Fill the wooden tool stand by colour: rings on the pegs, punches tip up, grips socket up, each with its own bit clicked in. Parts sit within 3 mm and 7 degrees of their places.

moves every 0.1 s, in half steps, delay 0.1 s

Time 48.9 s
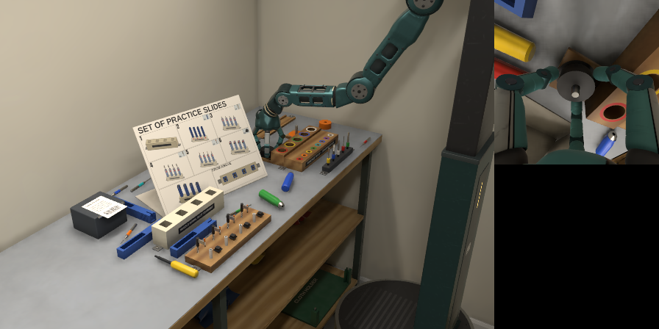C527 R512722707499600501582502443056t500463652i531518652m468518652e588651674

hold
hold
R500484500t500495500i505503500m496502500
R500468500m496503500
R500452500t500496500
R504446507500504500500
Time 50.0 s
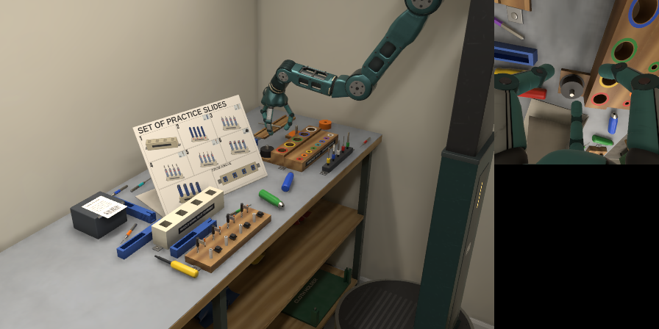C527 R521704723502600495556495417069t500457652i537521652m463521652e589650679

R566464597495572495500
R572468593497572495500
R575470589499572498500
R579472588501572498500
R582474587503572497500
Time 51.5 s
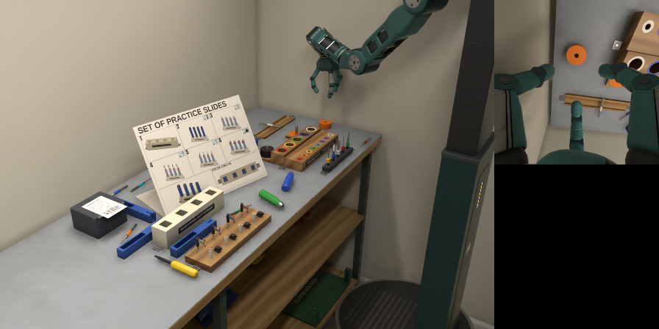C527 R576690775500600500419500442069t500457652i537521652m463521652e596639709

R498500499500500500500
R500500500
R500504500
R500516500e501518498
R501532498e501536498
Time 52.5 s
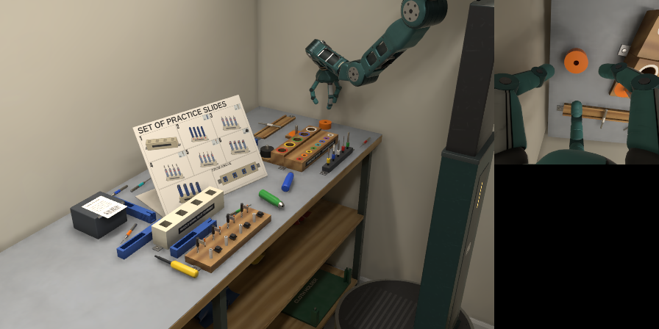C527 R576703775500600500419500442069t500457652i537521652m463521652e596649709

R500542500e500544500
R500536500e500544500
R500520500e500534500
hold
hold
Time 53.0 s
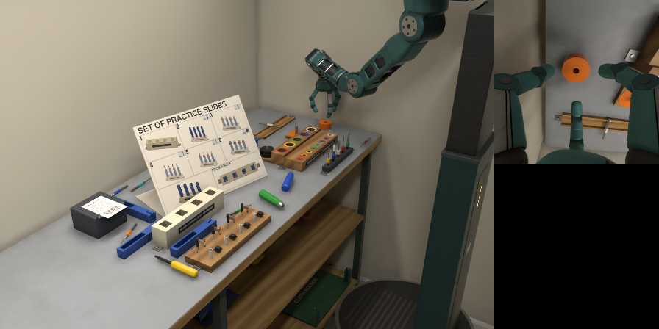C527 R576711775500600500419500442069t500457652i537521652m463521652e596660709

hold
R500502500
hold
R498514499
R498536499
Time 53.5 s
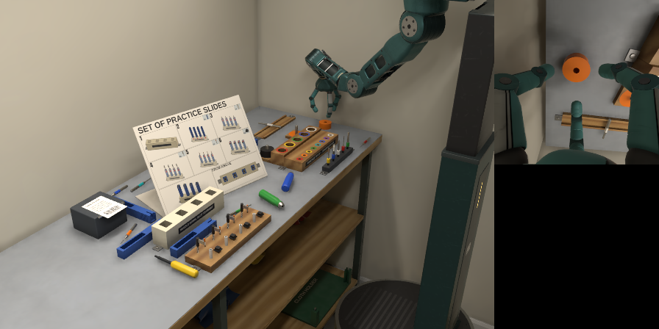C527 R576711775500600500419500442069t500457652i537521652m463521652e596660709

R498550499
R498552499
R498544499502500501500
R500534500
R500522500
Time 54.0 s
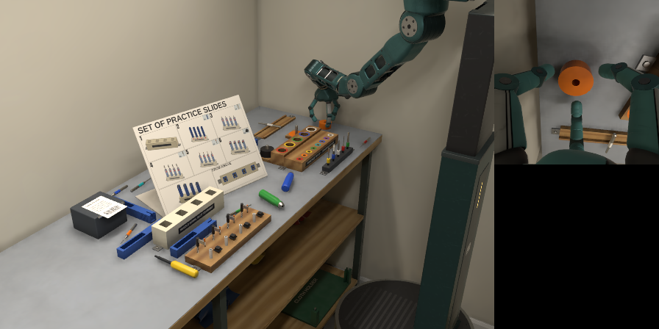C527 R575723775500600500419500442069t500457652i537521652m463521652e596660709

R500514500
hold
R500502500
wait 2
Rt500503500i497499500m502499500
Rt500505500i496498500m504498500
Ri496498500
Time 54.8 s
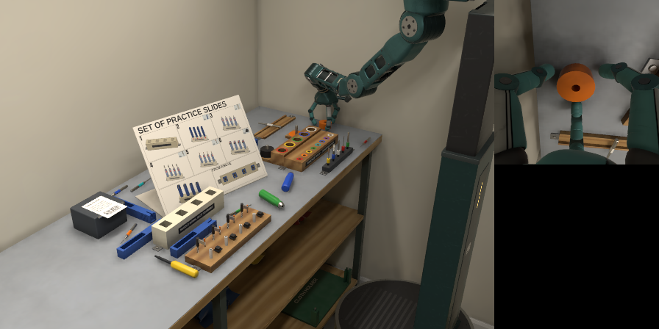C527 R575725775500600500419500442068t500458652i537521652m463521652e596660709

Rt500505500i496498500m504498500
Rt500504500i496498500m504498500
Rt500504500i496498500m504498500
Rt500504500i496498500m504498500
Rt500504500i496498500m504498500
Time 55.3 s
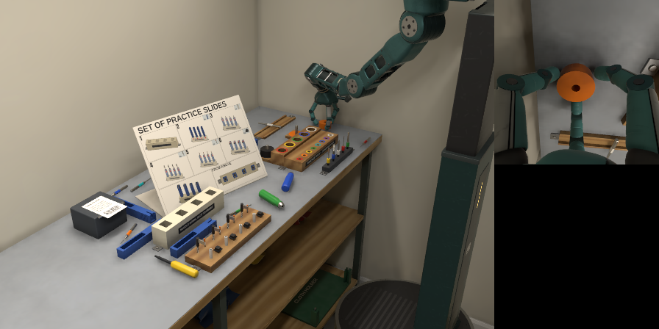C527 R575725775500600500419500442054t500465652i531518652m469518652e596660709

Rt500504500i496498500m503498500
Rt500504500i496498500m503498500
Rt500501500i499499500m501500500
Rt500510496i487493495m512493495
Rt500518492i477487488m523487489
Rt500523490i471483484m529483485
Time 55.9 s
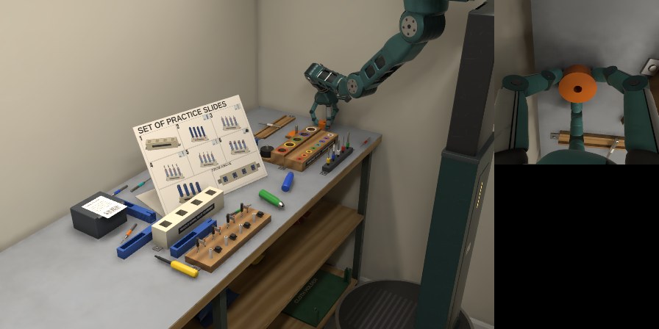C527 R575725775500600500419500442044t500470652i527515652m473516652e596660709

R500500500
Rm527484486
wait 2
R500488500
R500474500
R500460500
R501454498
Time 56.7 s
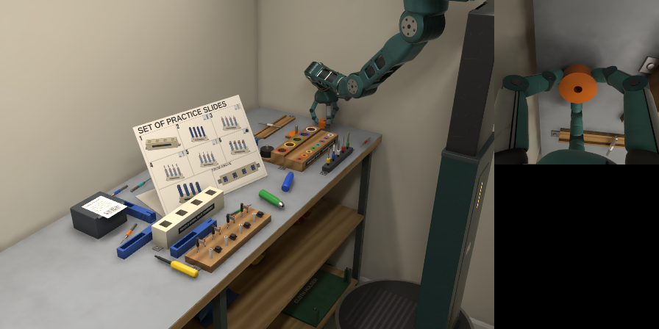C527 R575723775500600500419500442043t500471651i526515652m474515651e596660709

R501466498
hold
hold
hold
R492492500508512508500
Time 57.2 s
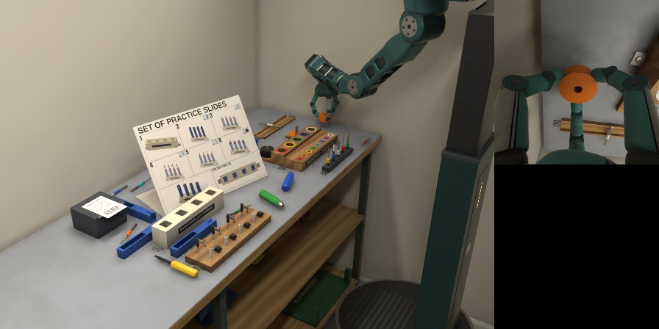C527 R575716775500600500419500442043t500471651i526515652m474515651e596660709

R483482502516524519500
R474474505525536530500
R466468511531546538500
R462466516532550542500
R464464519529552543500
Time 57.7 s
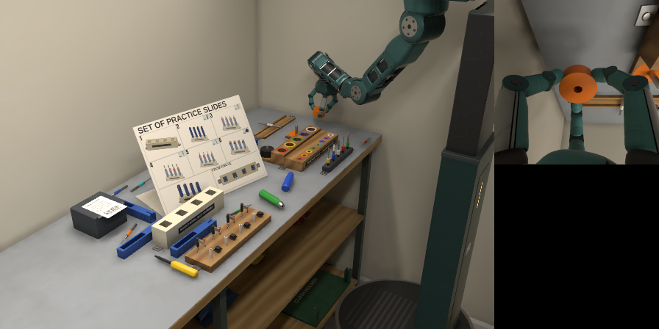C527 R569711777481596522407489466043t500471651i526515652m474515651e598664705

R469460522528552543500
R475458522528552543500
R480456521525554544500
R486458519523554546500
R493456519521554545500
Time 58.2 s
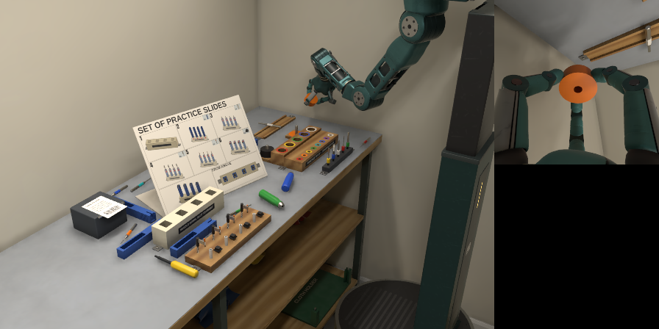C527 R561700784466575557410456504043t500471651i526515652m474515651e600668700

R497456518519554545500
R502458515516556546500
R505462512516556548500
R510466507514556547500
R515470504512556547500m527486486
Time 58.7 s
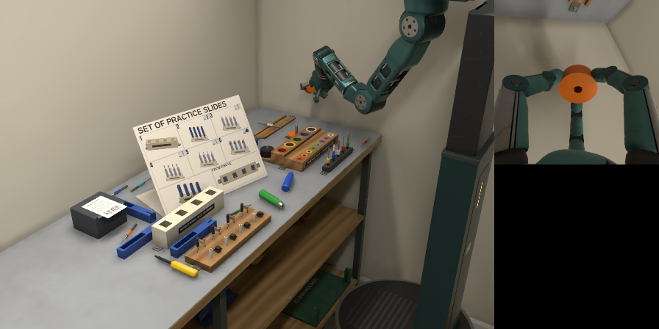C527 R561689788475551582444423531043t500471651i526515652m474515651e601670697

R519474499508556546500m528486486
R519480497506556547500m528486486
R521488493504556547500m528486486
R522494489501558548500m528486486
R519500484499558548500m528486486
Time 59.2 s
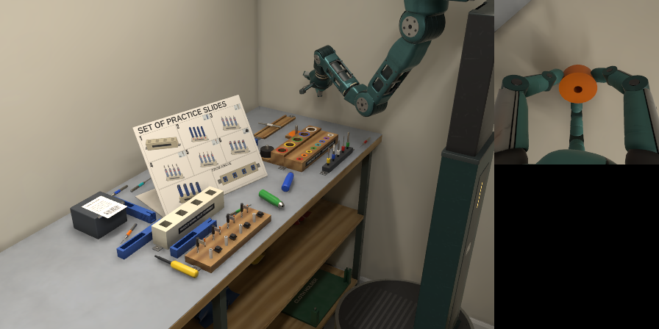C527 R567683788500541591499409541043t500471651i526515652m474515651e602671694

R516504481497556547500m528486486
R513512477495556546500m528486486
R511518474493556548500m528486486
R507524469489556547500m528486486
R501526467487556546500m528486486
